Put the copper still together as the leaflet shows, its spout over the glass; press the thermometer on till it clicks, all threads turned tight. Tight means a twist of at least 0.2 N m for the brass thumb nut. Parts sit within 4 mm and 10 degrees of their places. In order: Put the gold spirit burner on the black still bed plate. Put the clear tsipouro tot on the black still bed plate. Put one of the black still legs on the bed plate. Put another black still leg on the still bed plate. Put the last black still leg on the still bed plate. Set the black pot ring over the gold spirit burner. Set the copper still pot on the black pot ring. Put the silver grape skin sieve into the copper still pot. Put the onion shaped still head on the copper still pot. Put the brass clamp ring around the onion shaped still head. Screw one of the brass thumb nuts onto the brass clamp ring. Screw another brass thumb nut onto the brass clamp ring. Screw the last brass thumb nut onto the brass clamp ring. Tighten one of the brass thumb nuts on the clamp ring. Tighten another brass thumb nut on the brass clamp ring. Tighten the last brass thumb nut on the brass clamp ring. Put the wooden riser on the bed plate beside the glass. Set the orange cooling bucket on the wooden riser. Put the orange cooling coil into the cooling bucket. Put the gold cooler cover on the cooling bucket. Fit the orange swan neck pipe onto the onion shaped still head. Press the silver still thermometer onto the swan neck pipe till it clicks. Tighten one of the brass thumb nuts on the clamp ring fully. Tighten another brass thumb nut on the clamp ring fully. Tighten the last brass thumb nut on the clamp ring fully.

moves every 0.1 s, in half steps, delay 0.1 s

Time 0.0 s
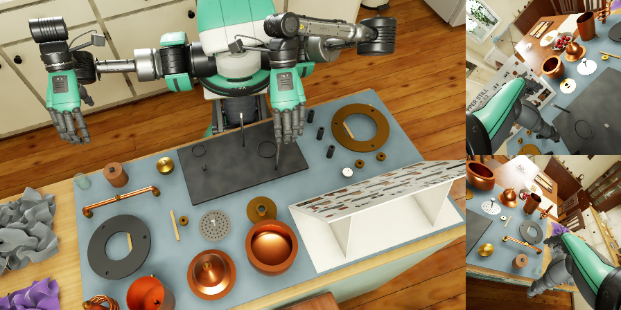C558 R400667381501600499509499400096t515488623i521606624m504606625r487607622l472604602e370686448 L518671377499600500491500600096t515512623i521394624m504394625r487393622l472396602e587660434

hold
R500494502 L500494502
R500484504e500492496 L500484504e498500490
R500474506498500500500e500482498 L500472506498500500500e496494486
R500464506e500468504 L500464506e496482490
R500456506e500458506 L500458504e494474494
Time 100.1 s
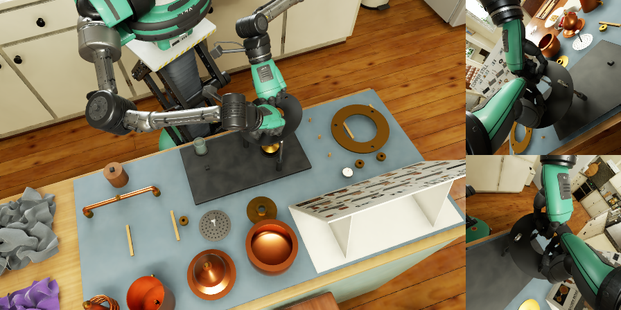C558 R510687379499600497572503569000t519548599i518562607m506545563r490543556l478542551e416661382 L513689402512599504476499597000t521440593i518443608m506455562r490457556l478458551e547652496

Rt502508493i507471479 Lt501496500i508530474
Rt502510492i508469477 Lt500498501i507529475m500499499r500499498l500499499
Rt501507497i508469477m500501498r500501498l500500499 Lt499501503i506527478m500499497l500499498
Rt500503501i508469475m500501499r500501499 L490488518t498504505i505524482r500499498
Rt500503502i508468473 Lt498507507i504521487m500499498r499499498l499499498
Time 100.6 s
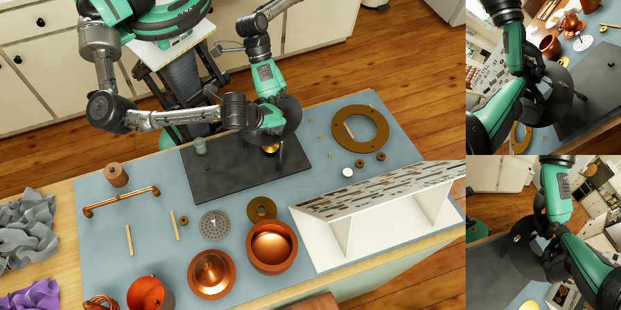C558 R510687379500600497572502569000t521558592i518557609m506545562r490543556l478542551e417661382 L513688402511599503475500597000t522437594i518442611m506454561r490456554l478457550e547652496

Rt500504500i508468472m500500501 Lt498510508i503517490m500499498r499499498
Rt501504498i509468471 Lt498512508i502513492
Rt501504498i509467470 Lt498512507i502510493m500500501r500499500l501501501
Rt500499501i508469474m500501498r500501498l500501499 Lm500501504r500501503l502502503
Rt499496504i507472479l500501498 Lm500502506r500501505l502502504
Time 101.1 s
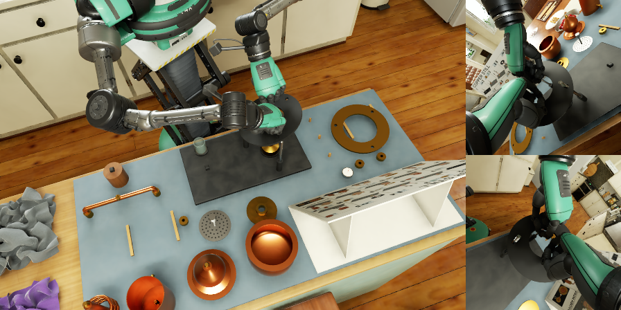C558 R510687379500600497573502569000t522562593i518557610m506546562r490543555l478542550e416661382 L512687402511599502476501597000t519448602i517439614m506454559r489456553l477457548e547651496

Rt498493506i506475483m500501498r500501498 Lt501495497i503521487m500502506r500502505l501502505
Rt498491507i505480487m500501498r500501498l500501498 Lt503483488i505532476m500501504r500501504l501501503
Rt497489508i503485490m500501498 Lt505476479i508538464m500500501r500500501l501500501
Rt497486508i502489492 Lt504483484m500500499r500499498l500499499
Rt498488507i502489493m500499502r499500502l501499502 Lt502494496i509534467m500500497l500499498
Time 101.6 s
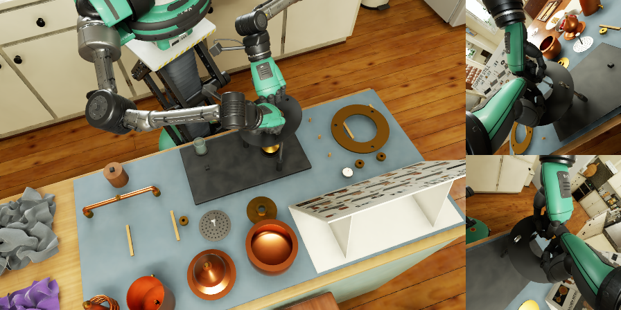C558 R510687379500600497572502569000t520555598i518556612m506547560r490544553l477544548e416661382 L513688402512599502476501597000t521438594i518440613m506456566r490458559l478459554e547651496

Rm500498505r500499504l502498504 Lt499501504i507531474m500499498r500499497
Rm500498506r500498505l502497505 Lt498504507i506528479m500500497l500499498
Rt502510494i506474482m500498506r500498505l501498505 Lt498507507i506524483r500499498l500499498
Rt504520485i509467471m500499503l500499503 Lt498509508i505521487m500499497r500499498
Rt504523480i510464464m500500499r500501500l500501500 Lt498511508i504517490m500499497r500499498l499500498
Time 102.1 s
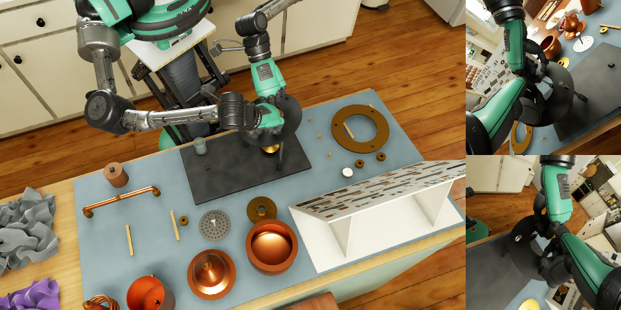C558 R509686379500600497572502569000t518545604i517560613m506544565r490542558l479541553e416661382 L513688402512599502475501597000t521437595i518441612m506454563r490457556l478458550e547651496

Rt503514489i509466466m500500497r500501497l500501498 Lt498512507i503512492r500499498l499499498
Rt501504500 Lt498510506i503512493m500501500r499500500l500500501
Rt500498506i508471473m500500497r500501498l500501498 Lm500502504r500501503l502501503
Rt499496507i507473478r500501498l500501498 Lt500499499i503519489m500502506r500502505l502502504
Rt498493508i506476482m500501497r500501498 Lt502487490i505530479l502502504
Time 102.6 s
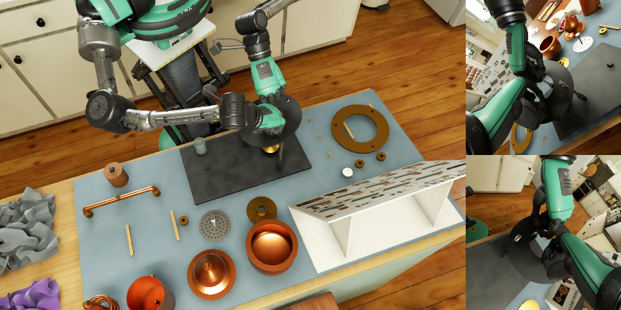C558 R510687379500600497573502569000t522563592i518555610m506544564r490543557l478542551e416661382 L513687402511599502476501597000t518451605i519436614m506454561r490456555l477458550e547651496

Rt498491508i505480485m500501497r499501498l499500498 Lt505478481i505538467l501501502
Rt497489509i503485489r499501498l499500498 Lt505481483i502538464m500500499r500500499l500500499
R478490492t497488509i502488492m500501498r500501498l499501498 Lt503491493m500500498r500499498
Rt497488508i502489493m500501500r500501499l501500500 Lt499500504i507534471m500500497r500499497l500499498
Ri501487492m500499504r500499502l502499503 Lt498505507i506530477m500499497l500499498
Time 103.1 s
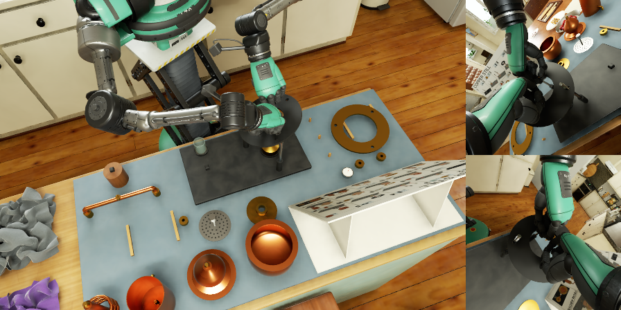C558 R509686379500600497573502569000t519553600i519558613m506546559r490544554l477543548e416661382 L512687401512599501476502597000t523433590i519440611m506454565r490458558l478459552e547651496

Rm500498506r500498504l502498504 Lt498507508i505526482r500499498l500499498
Rt501508495i505476484m500498506r500498505l501498505 Lt497509508i504523486m500499497r500499498
Rt504519485i508467472 Lt497510508i503518489r500499498l499500498
Rt505523479i509462462m500500501r500500501l500500501 Lt497511507i502513492m500499498r499499498l499499498
Rt504514489i509466467m500500497r500501497l500501498 Lt498512507i502512493m500501499r499499499l500499500
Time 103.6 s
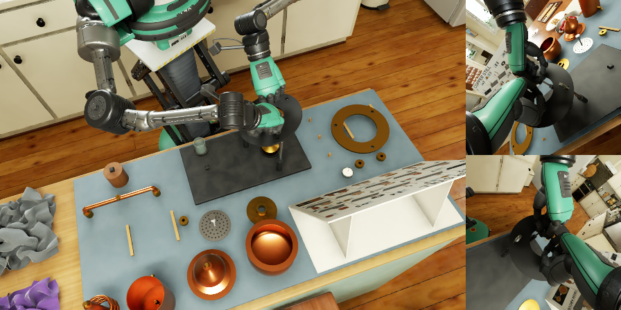C558 R509686379500600497572502569000t519552601i518559613m506544566r490542559l478540553e416661382 L512687402511599501476502597000t520441598i518440613m506453561r490456554l478458549e547651496

Rt501504499i509468468r500501497 Lt499508505m500502503r500501502l501501503
Rt500499505i508470472m500500497 Lm500503505r500502504l502502504
Rt499496506i507473477m500501497r500501498l500501498 Lt501494496i503522486m500502506r500502505l502502505
Rt498493507i506476481r500501498 Lt503484487i506532476
Rt498491508i505479485m500501497r500501498l500501498 Lt505477478i508538464m500500501r500500501l500500501
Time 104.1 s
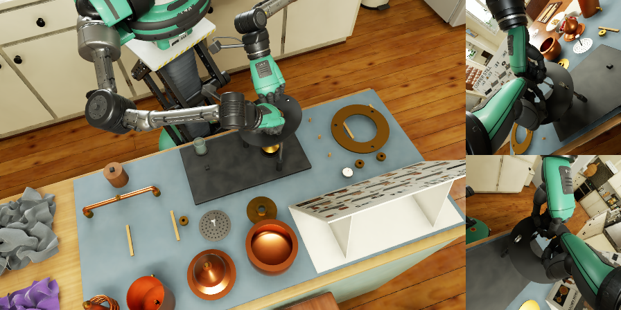C558 R509687379500600497573502569000t522562593i518555611m506545562r490543556l478542551e416662382 L512686402511599501476502597000t518451605i519436614m506456565r490458558l478459552e548651496

Rt498489509i504483489r500501498l499501498 Lt504483485m500499498r500499498l500499499
Rt498488508i503487492m500501498r500501498 Lt502494497i509536466l500499498
Rt497487508i502489493m500500501r500501500l500500501 Lt500501505i507532474m500499498r500499497l500499498
Rt498490506m500499504r500499503l502499503 Lt499505507i506529479m500500497l500499498
Rm500498506r500498504l502498504 Lt498507507i505526483r500499498l500499498
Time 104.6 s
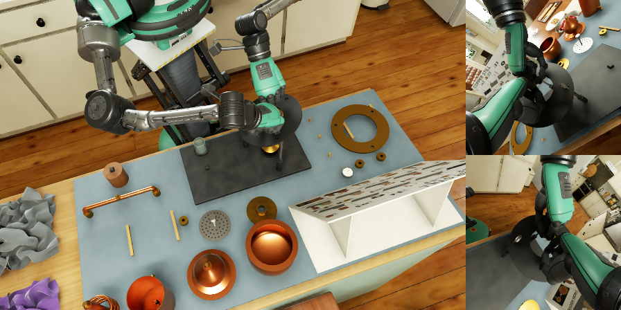C558 R509686379500600497572502569000t519550602i517559613m506546559r490544554l477543549e416661382 L512687401511599501476502597000t522434592i518440611m506454565r490457557l478459552e547651496

Rt501504498i505479487m500499506r500498505l502498504 Lt497509507i504522486m500499497r500499498
Rt503516489i508469476l501499503 Lt497511507i503517489r500499498l499499498
Rt505524479i510463464m500500501r500500501l500500501 Lt497512507i502512492m500499498r500499498
Rt504519483i510464464m500500498r500501498l500501499 Lt498511507i502511493m500501500r500500499l501500500
Rt501505498i508470471m500500497l500501498 Lm500503503r500501502l502501503
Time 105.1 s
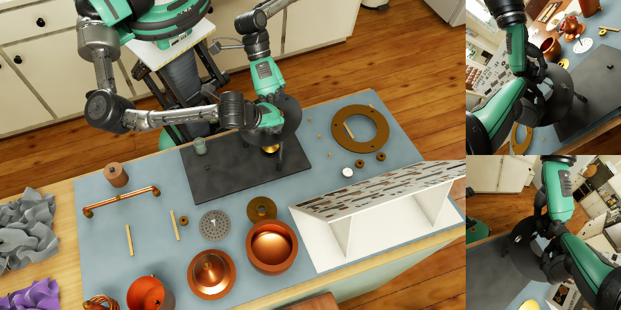C558 R509686379500600497572502569000t520558596i518556612m506544566r490542559l479541554e416661382 L512686402511599501476502597000t519446601i518438614m506453561r490456554l477457549e547651496

Rt499495508i507473478m500500497r499501497l500501498 Lt501492495i504526483m500503505r500502504l502502504
Rt498492509i505477482m500500497l500501498 Lt504480483i506535471
Rt498490509i505480486m500501497r500501498 Lt506477479i508538464m500500501r500500501
Rt498489509i504484489m500501497r500501498l499500498 Lt504487488i508537465m500499499r500499499l500500499
Rt498488508i503488492r500501498l499500498 Lt501498501i508534470m500499497r500499498l500499498
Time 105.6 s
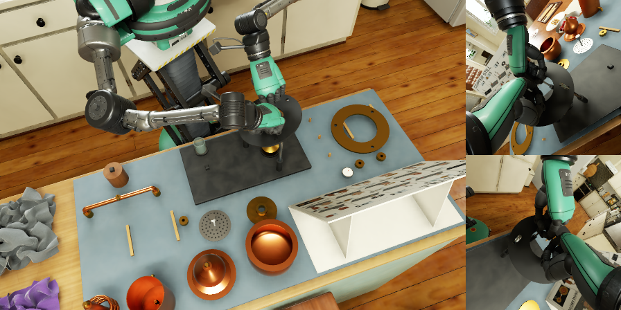C558 R509687379500600497572502569000t520558597i518555612m506545562r490543556l478542551e416661382 L512687401511599501476502597000t521436592i518439612m506455565r490458558l479459553e547651496

Rt498488508i503489493m500501500r500500499l500500499 Lt499504506i507531476m500499498r500499498
Rt498491506m500499503r500499502l501499502 Lt498506508i506527481m500499497r500499498l500499498
Rm500499505r500498504l502499504 Lt498508508i505524485m500499497r499499498l499500498
Rt500504497i500478486m500498506r500498505l501499504 Lt497510508i503519488r499499498l499500498
Rt503516488i501468475l501499503 Lt497511508i503514491m500499498r500499498l499499498
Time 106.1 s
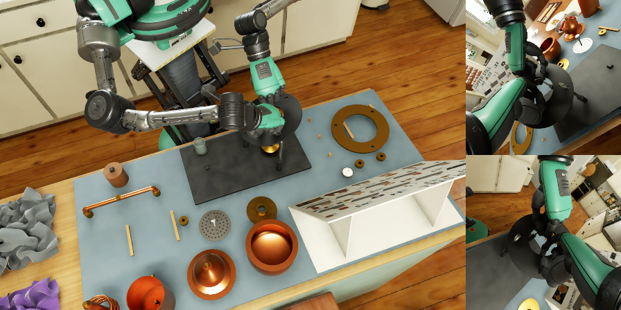C558 R509686378500600497573502568000t518545605i523561614m506545563r490543556l478541551e416661382 L512687402512599501477502597000t521438596i518442613m506453562r490456555l478458550e547651496

Rt505523479i504462463m500500501r500500501l501500501 Lt497512507i501510493m500501499l500499500
Rt504519484i508464463m500501498r500501498l500500499 Li499511493m500502502r500501501l501500502
Rt501505499i507471471m500500497l500501498 Lt500500499i498520487m500503505r500502504l502502504
Rt499496507i506474477m500500497r500501497 Lt503486489i505532476m500502506r500502505l502502504
Rt498493509i505477482m500500497l500501498 Lt505478480i508538465m500501503r500501503
